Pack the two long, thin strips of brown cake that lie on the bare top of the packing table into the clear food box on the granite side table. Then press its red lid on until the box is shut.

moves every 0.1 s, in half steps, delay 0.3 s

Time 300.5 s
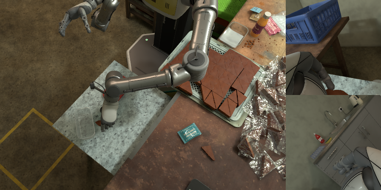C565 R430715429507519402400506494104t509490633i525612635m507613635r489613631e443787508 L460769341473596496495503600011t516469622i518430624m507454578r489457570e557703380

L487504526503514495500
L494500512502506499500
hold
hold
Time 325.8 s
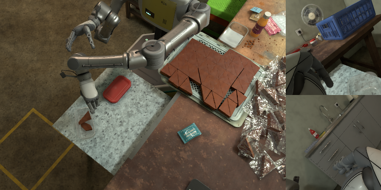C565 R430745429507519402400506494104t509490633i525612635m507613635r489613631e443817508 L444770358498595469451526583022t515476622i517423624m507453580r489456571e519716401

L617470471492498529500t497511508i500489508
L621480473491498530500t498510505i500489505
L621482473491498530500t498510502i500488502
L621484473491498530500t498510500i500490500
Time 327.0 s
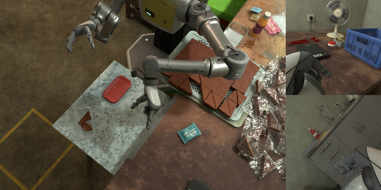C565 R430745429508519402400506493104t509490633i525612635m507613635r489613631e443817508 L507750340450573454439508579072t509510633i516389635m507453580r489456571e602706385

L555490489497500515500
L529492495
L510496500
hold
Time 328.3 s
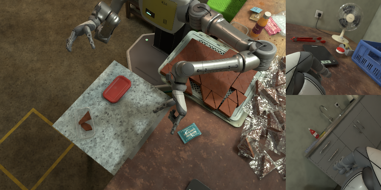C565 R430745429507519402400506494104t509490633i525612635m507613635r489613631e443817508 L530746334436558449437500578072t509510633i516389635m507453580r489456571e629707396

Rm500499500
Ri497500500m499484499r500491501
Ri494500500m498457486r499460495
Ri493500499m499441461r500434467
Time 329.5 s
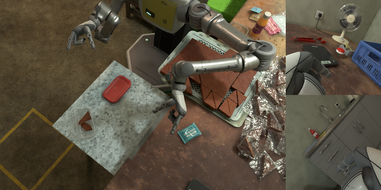C565 R430745429507519402400506494074t509490633i516612634m507547581r489543575e443817508 L530746334437558448437500577072t509510633i516389635m507453580r489456571e629707396

R499506480504480505500
R498510468507470509500
R497512461509464511500
R499512457509462511500e452480530
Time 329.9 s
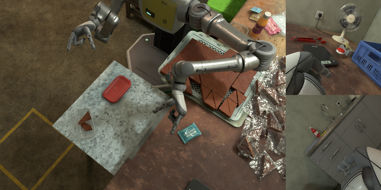C565 R430745428511520403401505490074t509490633i516612634m506547581r489543571e442817508 L530746334437557448437500577072t509510633i516389635m507453580r489456571e629707396

R499512457510460510500
R498510458510460510500
R499512457509462511500
R501512456509462511500
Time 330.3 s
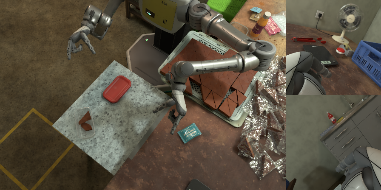C565 R431749419533527410406500466074t509490633i516612634m506547581r489543571e435814514 L530746334437557448437500577072t509510633i516389635m507453580r489456571e629707396

R500512454509462511500
R498510456509460511500
R498510456509460511500
R501510456510462510500
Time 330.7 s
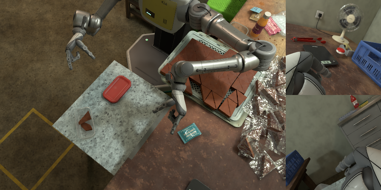C565 R432752410553537424419497441074t509490633i516612634m506547581r489543571e425808516 L530746334437558448437500577072t509510633i516389635m507453580r489456571e629707396

R501512453510462510500
R501512453509462511500
R501512453509462511500
R502510458507462512500
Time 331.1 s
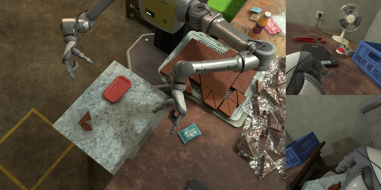C565 R433755401569546444438497421074t509490633i516612634m506547581r489543571e415797515 L530746334437558448437500577072t509510633i516389635m507453580r489456571e629707396

R506510462507462512500
R510510471504462512500
R514510479501462514500
R516512488497462515500
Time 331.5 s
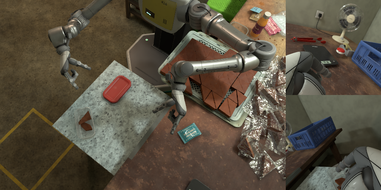C565 R434759393578554467462498407074t509490633i516612634m506547581r489543571e410785507 L530746334437558448437500577072t509510633i516389635m507453580r489456571e629707396

R519512495497462515500
R520512499495462517500
R521510501495462517500
R522512503494464515500
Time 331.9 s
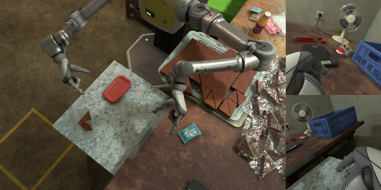C565 R437761389578561487486497401074t509490633i516612634m506547581r489543571e410776498 L530746334437558448437500577072t509510633i516389635m507453580r489456571e629707396

R522512503494464515500
R522514503494462515500
R522512503495462517500
R522512503495462517500
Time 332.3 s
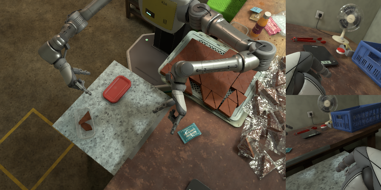C565 R441765390571570507516493402074t509490633i516612634m506547581r489543571e411771490 L530746334437558448437500577072t509510633i516389635m507453580r489456571e629707396

R524512501495462517500
R524512501496462514500
R524512504496464514500
R524512504494464515500
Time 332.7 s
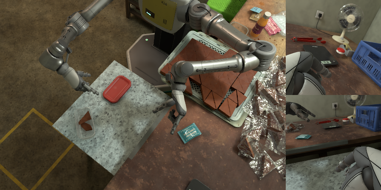C565 R445768390559578522543493410074t509490633i516612634m506547581r489543571e415765483 L530746334437558448437500577072t509510633i516389635m507453580r489456571e629707396

R524512504495462517500
R522518503495464517500
R521528504496468514500
R515538506496476508500
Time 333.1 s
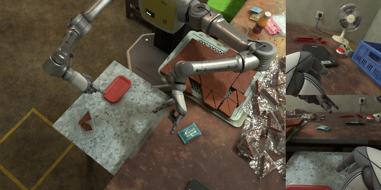C565 R450772391544584533566495425074t509490633i516612634m506547581r489543571e420759475 L530746334437558448437500577072t509510633i516389635m507453580r489456571e629707396

R508542504497486505500
R502532503
R502514503
R502502503500500500500
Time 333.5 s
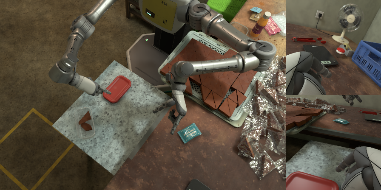C565 R453778391530588538580499440074t509490633i516612634m506547581r489543571e426756469 L530746334437558448437500577072t509510633i516389635m507453580r489456571e629707396

hold
R500498503
hold
hold
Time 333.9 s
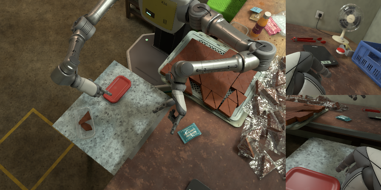C565 R453782391528588538581500441074t509490633i516612634m506547581r489543571e427758469 L530746334437557448437500577072t509510633i516389635m507453580r489456571e629707396

hold
R523510513
R545524525
R566536535
R570538537500500500500
R565538533
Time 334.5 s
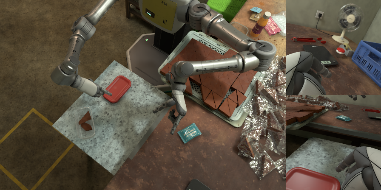C565 R454782392528588538581500441074t509490633i516612634m506547581r489543571e426759469 L530746334437558448437500577072t509510633i516389635m507453580r489456571e629707396

R550536527
R532534518
R516534510500500500500
R507530505
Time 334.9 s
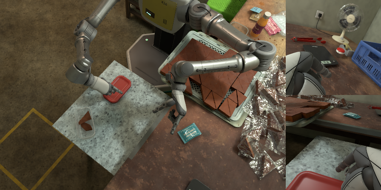C565 R466789398527588538581500441074t509490633i516612634m506547581r489543571e426772475 L530746334437558448437500577072t509510633i516389635m507453580r489456571e629707396

R500522503
R498512501
hold
hold
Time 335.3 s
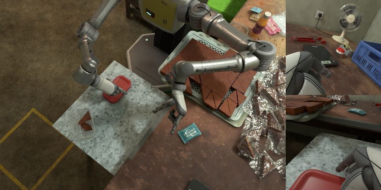C565 R472797400528588538581500441074t509490633i516612634m506547581r489543571e428778477 L530746334437558448437500577072t509510633i516389635m507453580r489456571e629707396

hold
hold
hold
R499496506
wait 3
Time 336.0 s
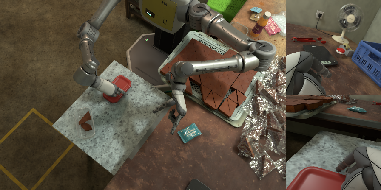C565 R472799400528588538581500441074t509490633i516612634m506547581r489543571e428779478 L530746334437558448437500577072t509510633i516389635m507453580r489456571e629707396

hold
Rt500503500i500497501
Rt501506501i500491502
Rt501507500
Rt500504501i500496501
Rt500506501i500495501m500500499
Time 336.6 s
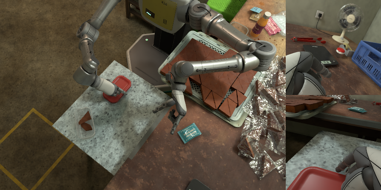C565 R472799401528588538581500441073t509491633i516612634m506547581r489543571e428779478 L530746334437558448437500577072t509510633i516389635m507453580r489456571e629707396

Rt500511502i500489502m500500496r500501497
Rt500515502i501484502r500500497
Rt500515502m500500497r500500497
Rt500515502i500484502m500500497r500500497
Rt500516502i500485502m500500497r500500497
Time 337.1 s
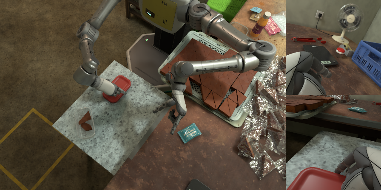C565 R472799401528588538581500441065t510496634i516606636m506547579r489543570e428779478 L530746334437558448437500577072t509510633i516389635m507453580r489456571e629707396

Rt500516502m500500497r500500497
Rt500516502m500500497r500501497
Rt500515502m500500497r500501497
R500484503t500515502m500500497r500501497
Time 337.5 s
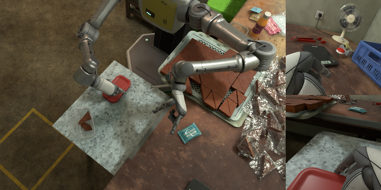C565 R472799401528588538581500441064t510496634i516604636m507547575r489544566e428779478 L530746334437558448437500577072t509510633i516389635m507453580r489456571e629707396

R500466503t500515502m500500497
R500444503t500515502m500500497r500501498
R501428502t500515502m500501497
R501424502t500515502r500502499
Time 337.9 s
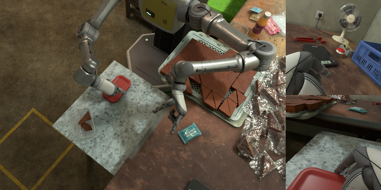C565 R472798401528588538581500441064t510496634i517605636m507547571r489545562e427778478 L530746334437558448437500577072t509510633i516389635m507453580r489456571e629707396

R500432503t500515502
R500456503t500515502
R500480503t500516502
R500496503t500516502
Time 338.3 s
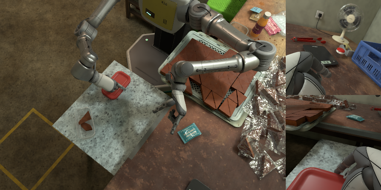C565 R472786401527588538580500441065t510496634i517604636m507548568r489546560e426772475 L530746334437557448437500577072t509510633i516389635m507453580r489456571e629707396

Rt500515502
Rt500515502
R492496493500508500500t500515502
R481492482500520500500t500515502
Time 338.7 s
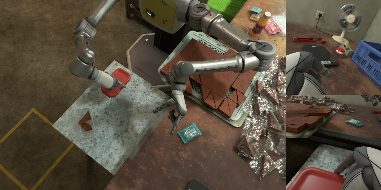C565 R472780401527588538581500441065t510496634i517605636m507548568r489547560e425769474 L530746334437558448437500577072t509510633i516389635m507453580r489456571e629707396

R470490472500530500500t500515502
R465490469500536500500t500515502
R464490467497540500500t500515502
R464490467497540500500t500515502
R465490466500540500500t500516502
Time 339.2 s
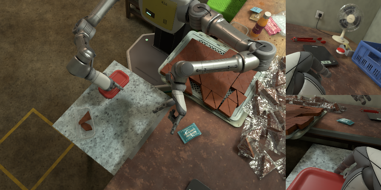C565 R469779397532588535573501432065t510496634i517605636m507548568r489547560e424769475 L530746334437558448437500577072t509510633i516389635m507453580r489456571e629707396

R465490466500540500500t500516502
R465490466498540501500t500515502
R464490467498540501500t500515502
R467488468498540501500t501515502
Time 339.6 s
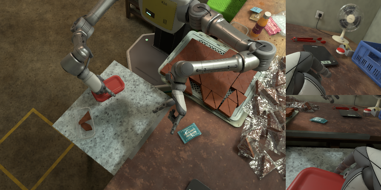C565 R462777389540588525551500414065t510496634i517605636m507548568r489547560e422769477 L530746334437557448437500577072t509510633i516389635m507453580r489456571e629707396

R467488468498540501500t501516502
R467490468497540500500t501516502
R467490468497540500500t501515502
R468490469500540500500t501515502
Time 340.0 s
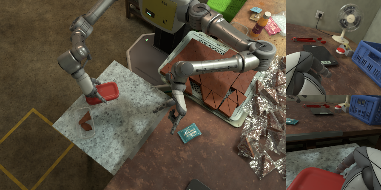C565 R455776381545588513525501403065t510496634i517605636m507548568r489547560e420769479 L530746334437558448437500577072t509510633i516389635m507453580r489456571e629707396

R469490474500540500500t501515502
R472492481498540501500t501515502
R474494490498540501500t501516502
R474494500498540501500t501516502
